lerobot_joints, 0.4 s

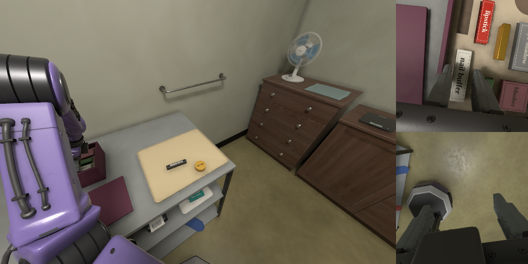R joints 153 -1 -41 78 48 -98 -10, 487 -470 304, 0 0 -100, 0 -100 0, 94. L joints 153 19 -59 105 2 -51 -75, 231 660 113, -30 22 -93, 60 80 0, 31. Torso joints 651. Base. Camera 128 35 596, 70 31 -65, 40 -92 0
{"right_j1.pos": 152.6, "right_j2.pos": -0.6, "right_j3.pos": -40.6, "right_j4.pos": 77.7, "right_j5.pos": 47.9, "right_j6.pos": -97.9, "right_j7.pos": -10.0, "right_grip.pos": 100, "left_j1.pos": 152.6, "left_j2.pos": 18.9, "left_j3.pos": -58.6, "left_j4.pos": 104.7, "left_j5.pos": 2.0, "left_j6.pos": -50.7, "left_j7.pos": -74.7, "left_grip.pos": 33, "t1.pos": 650.7, "forward.pos": 0.0, "left.pos": 0.0, "turn_left.pos": 0.0}

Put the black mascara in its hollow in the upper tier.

{"right_j1.pos": 152.5, "right_j2.pos": -0.5, "right_j3.pos": -40.6, "right_j4.pos": 77.6, "right_j5.pos": 47.9, "right_j6.pos": -97.9, "right_j7.pos": -9.9, "right_grip.pos": 100, "left_j1.pos": 158.9, "left_j2.pos": 9.5, "left_j3.pos": -54.3, "left_j4.pos": 109.9, "left_j5.pos": 9.7, "left_j6.pos": -58.1, "left_j7.pos": -72.1, "left_grip.pos": 33, "t1.pos": 650.9, "forward.pos": 0.0, "left.pos": 0.0, "turn_left.pos": 0.0}
